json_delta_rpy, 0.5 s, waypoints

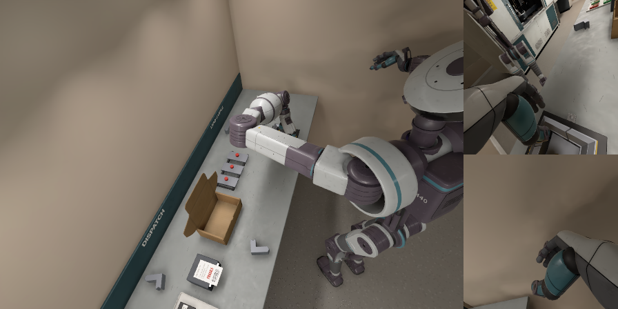R 613 -438 367, 72 44 -54, 53 -85 0, 42, tips 22 27 153, 34 90 154, 9 89 154. L 594 126 97, 8 3 -100, 99 7 9, 44, tips 21 -26 153, 34 -90 155, 9 -90 155. Base. Camera -244 632 1204, 63 -12 -77, -38 -91 -17

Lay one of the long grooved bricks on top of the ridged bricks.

{"right": {"position": {"x": -0.3, "y": 1.0, "z": 1.1}, "rotation": {"roll": -0.1, "pitch": 0.0, "yaw": 0.0}, "thumb": {"thumb_x": -0.3, "thumb_y": -0.5, "thumb_z": 0.0}, "index": {"index_x": 0.0, "index_y": -0.1, "index_z": 0.0}, "middle": {"middle_x": -0.1, "middle_y": 0.5, "middle_z": -0.4}}, "left": {"position": {"x": -72.7, "y": 50.4, "z": 14.3}, "rotation": {"roll": -0.7, "pitch": 4.4, "yaw": 33.5}, "thumb": {"thumb_x": 0.1, "thumb_y": 0.4, "thumb_z": 0.0}, "index": {"index_x": -0.1, "index_y": 0.3, "index_z": 0.0}, "middle": {"middle_x": 0.2, "middle_y": -0.2, "middle_z": 0.0}}, "base": {"forward": -0.1, "left": 0.1, "turn_left": 0.0}}
